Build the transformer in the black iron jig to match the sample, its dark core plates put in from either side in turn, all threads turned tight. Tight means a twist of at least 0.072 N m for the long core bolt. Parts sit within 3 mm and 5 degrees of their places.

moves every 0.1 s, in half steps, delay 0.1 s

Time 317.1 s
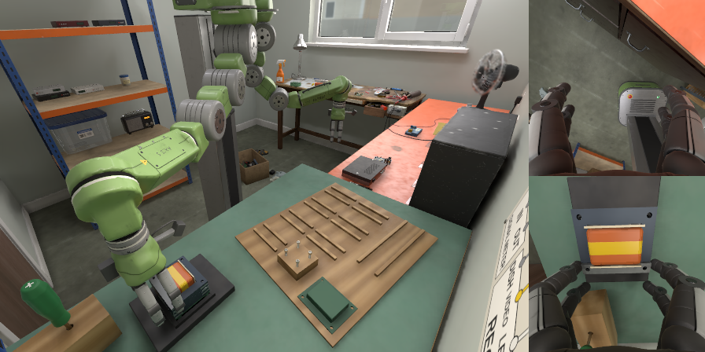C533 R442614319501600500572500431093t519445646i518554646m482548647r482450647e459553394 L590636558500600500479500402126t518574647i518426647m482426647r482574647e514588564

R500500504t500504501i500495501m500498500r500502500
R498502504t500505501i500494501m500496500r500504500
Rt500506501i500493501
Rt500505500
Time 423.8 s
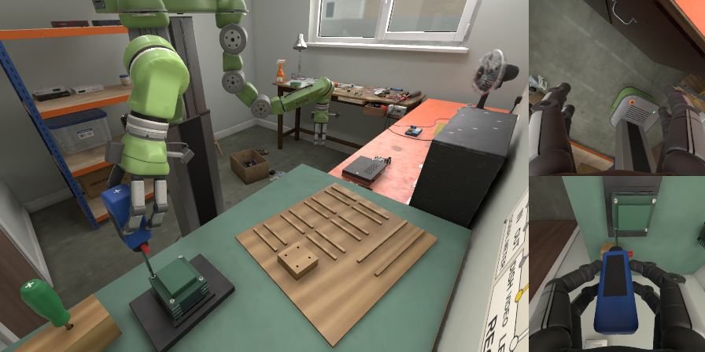C533 R438574330471590468573500432034t519474646i518524645m482526646r482475646e430549415 L566635547500600500485500401126t518574647i518426647m482426647r482574647e491591547

R496500502500492498500
R496494502500484500500
R498474504500488500500
R503454508
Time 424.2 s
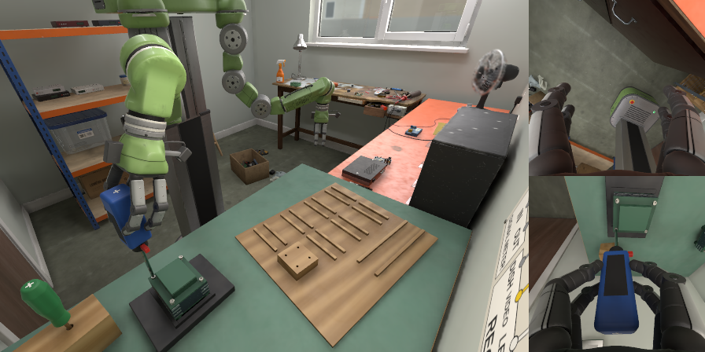C533 R438574329473590467577500437035t520474645i518525646m482526646r482474646e429550416 L566635547500600500485500401126t518574647i518426647m482426647r482574647e491591547

R529458533498508498500
R555478559500516500500e526478528 Le502502500
R553498559500514500500e524490528
R538508544500510500500e516502520
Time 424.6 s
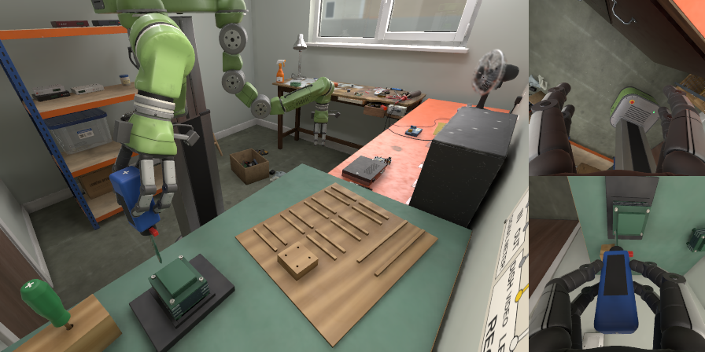C533 R444568335472590468575499434035t520474646i518525646m482526646r482474646e432545419 L565634547500600500485500401126t518574647i518426647m482426647r482574647e491592547

R520510522e509504507
Re506500501
hold
hold
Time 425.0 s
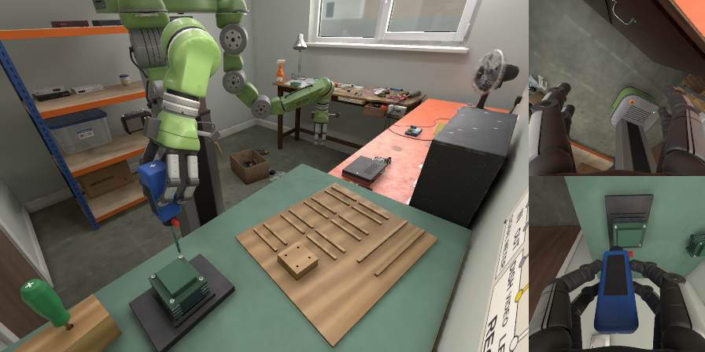C533 R450570341471590469572500431035t520474646i518525646m482526646r482474646e434546422 L566635547500600500485500401126t518574647i518426647m482426647r482574647e491592547

R496506504
R495514506500500502500
R498516504
R500512502
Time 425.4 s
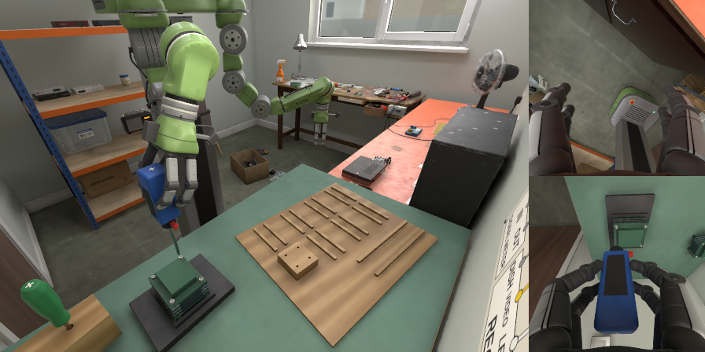C533 R449571341470590469572500431035t520474646i518525646m482526646r482474646e434547422 L566634547500600500485500401126t518574647i518426647m482426647r482574647e491592547

R500510502
R498514502
R498516502t498523491i501469487m501466485r501533485
Ri501469487m501466485r501533485
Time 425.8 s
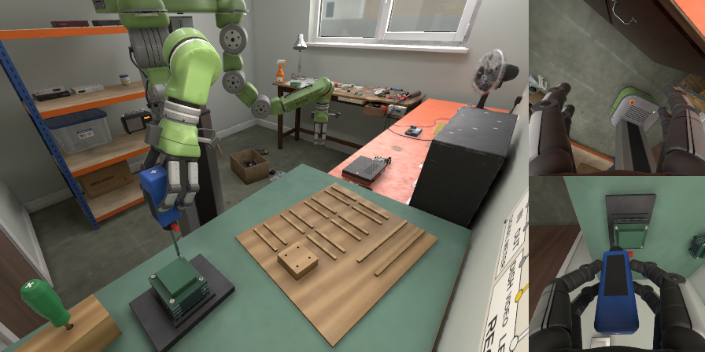C533 R449573341470590468572500431034t520474645i518525646m482526646r482474646e434549422 L566635547500600500485500401126t518574647i518426647m482426647r482574647e491592547

Ri501469487m501466485r501533485
Ri501469488m501466486r501533486
Ri501469488m501466486r501533486
R494516499i501469487m501466485r501533485
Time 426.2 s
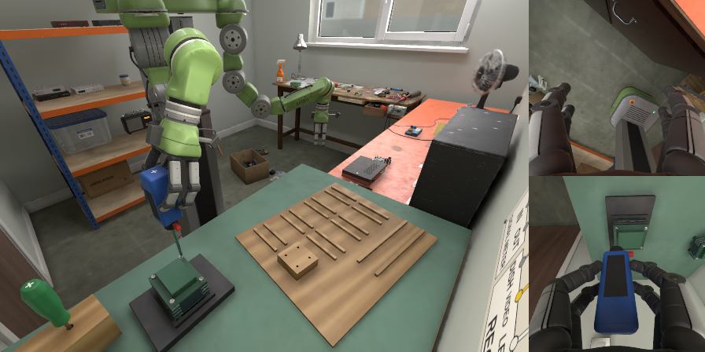C533 R450573341470590468572500431035t518474645i518525646m482526646r482475646e434549422 L566635547500600500485500401126t518574647i518426647m482426647r482574647e491592547

Ri501469487m501466486r501533486
Ri501469487m501466486r501533486
Ri501469487m501466485r501533486
R496516498i501469488m501466486r501533486
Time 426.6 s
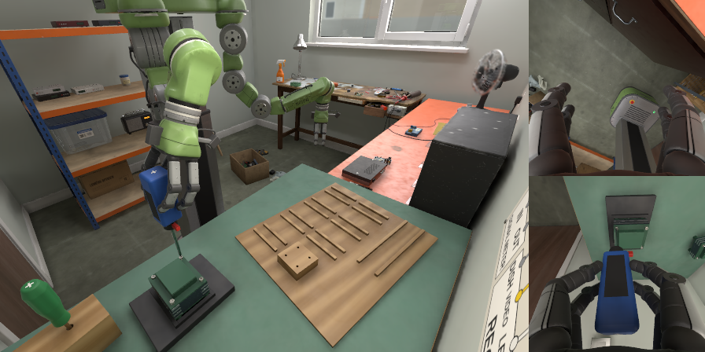C533 R449573341470590468572499431035t518474645i518525646m482526646r482475646e434549422 L566635547500600500485500401126t518574647i518426647m482426647r482574647e491592547

Ri501469487m501466485r501533485
Ri501469487m501467486r501533486
Ri501469487m501466486r501533486
Ri501469487m501466486r501533486
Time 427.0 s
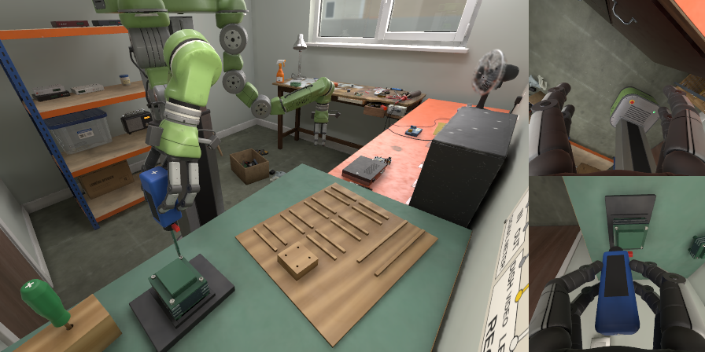C533 R449573341470590468572500431035t518474645i518525646m482526646r482475646e434549422 L566635547500600500485500401126t518574647i518426647m482426647r482574647e491592547

R496516498i501469488m501467486r501533486
Ri501469487m501467486r501533486
hold
Ri501469487m501466486r501533486
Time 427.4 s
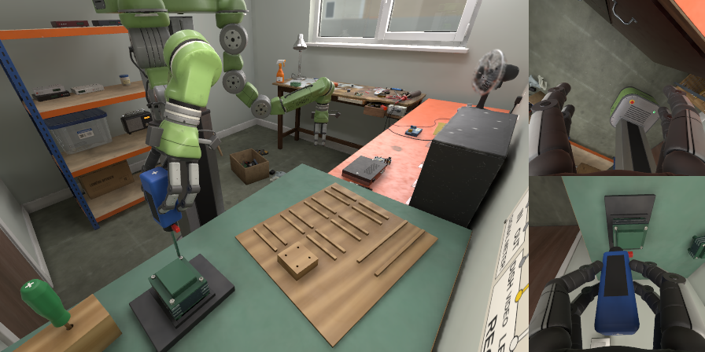C533 R449573341470590468572499431035t518474645i518525646m482526646r482475646e434550422 L566635547500600500485500401126t518574647i518426647m482426647r482574647e491592547

hold
hold
Ri501469487m501467486r501533485
Ri501469487m501467486r501533486
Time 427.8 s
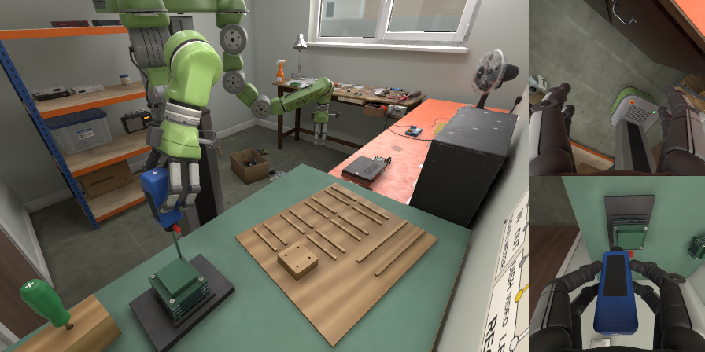C533 R449573341470590468572499431035t518474645i518525646m482526645r482475646e434550422 L566635547500600500485500401126t518574647i518426647m482426647r482574647e491592547

R496514500
hold
R496516498
hold
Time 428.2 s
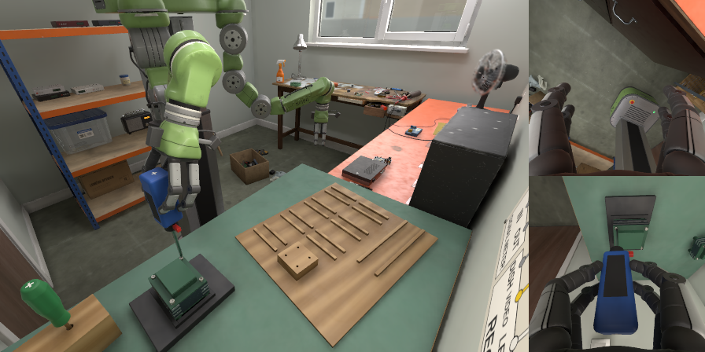C533 R449574341470590468572499431035t518474645i518525645m482526645r482475646e434550422 L566635547500600500485500401126t518574647i518426647m482426647r482574647e491592547

hold
hold
hold
hold
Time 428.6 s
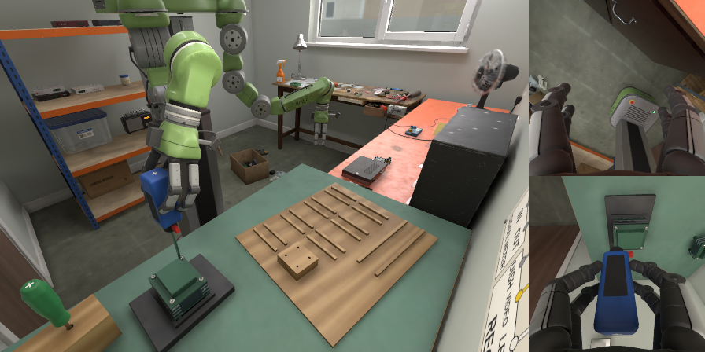C533 R449574341470590468572499431035t518474645i518525646m482526645r482475646e434550422 L566635547500600500485500401126t518574647i518426647m482426647r482574647e491592547

R496516502
hold
hold
hold
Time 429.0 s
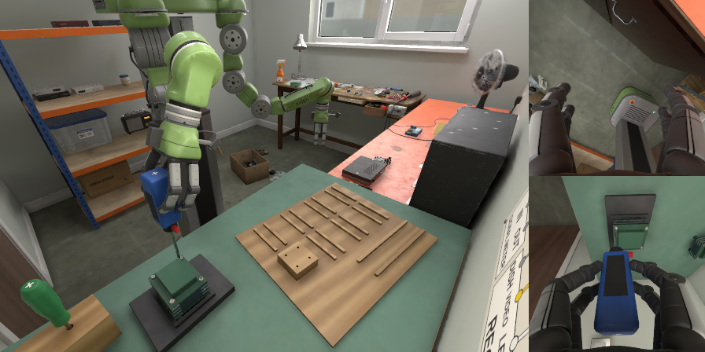C533 R449574341470590468572499431035t518474645i518525646m482526645r482475646e434550422 L566635547500600500485500401126t518574647i518426647m482426647r482574647e491592547

hold
hold
R496518500
hold
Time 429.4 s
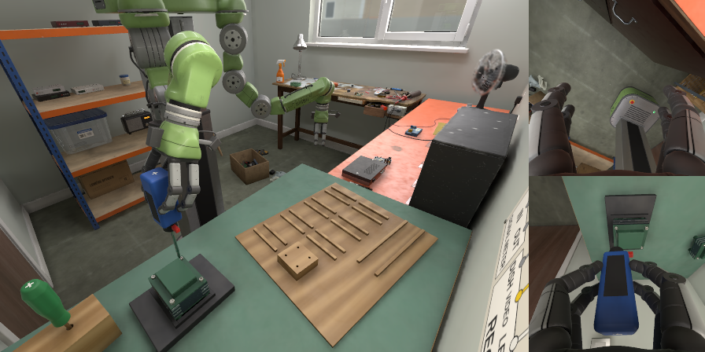C533 R449574341470590468572499431035t518474645i518525646m482526645r482475646e434550422 L566635547500600500485500401126t518574647i518426647m482426647r482574647e491592547

hold
hold
hold
hold
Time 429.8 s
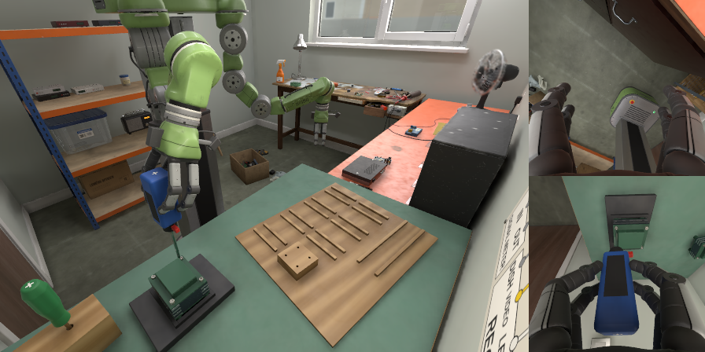C533 R449574341470590468572499431035t518474645i518525646m482526645r482475646e434550422 L566635547500600500485500401126t518574647i518426647m482426647r482574647e491592547

hold
hold
hold
hold
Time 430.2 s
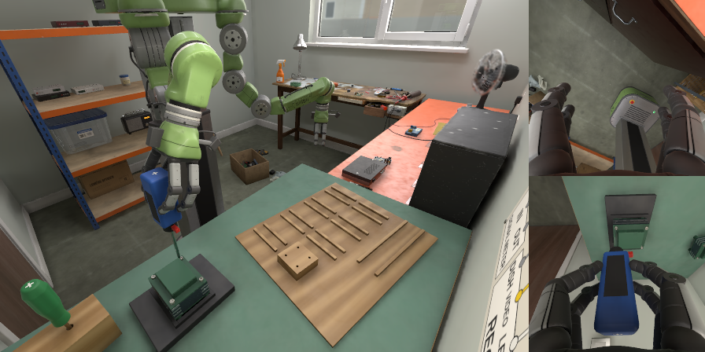C533 R449574341470590468572499431035t518474645i518525646m482526645r482475646e434550422 L566635547500600500485500401126t518574647i518426647m482426647r482574647e491592547

hold
hold
hold
hold
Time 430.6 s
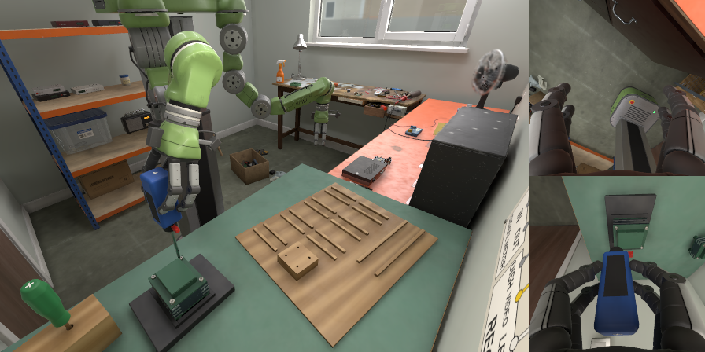C533 R449574341470590468572499431035t518474645i518525646m482526645r482475646e434550422 L566635547500600500485500401126t518574647i518426647m482426647r482574647e491592547

hold
hold
hold
hold
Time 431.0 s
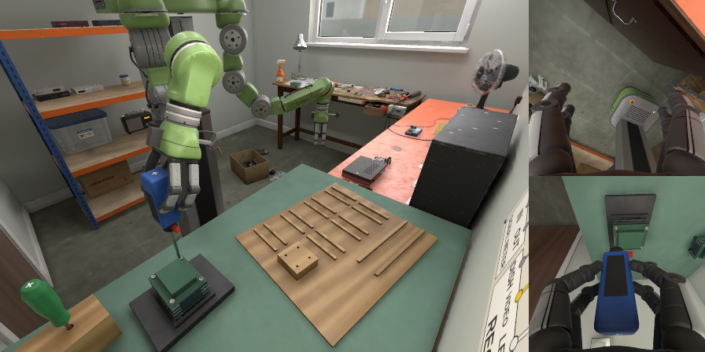C533 R449574341470590468572499431035t518474645i518525646m482526645r482475646e434550422 L566635547500600500485500401126t518574647i518426647m482426647r482574647e491592547

hold
hold
hold
hold
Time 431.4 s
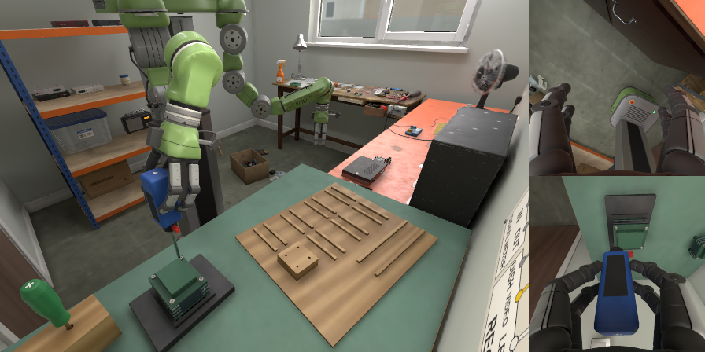C533 R449574341470590468572499431035t518474645i518525646m482526645r482475646e434550422 L566635547500600500485500401126t518574647i518426647m482426647r482574647e491592547

hold
hold
hold
hold
